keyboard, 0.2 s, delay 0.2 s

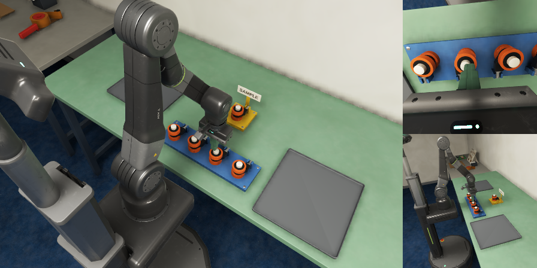R 55 885 661, 0 100 0, -82 0 58, 0. Base. Camera 982, 1 78 63, 100 -1 0

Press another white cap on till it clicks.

> a28 f2 w19
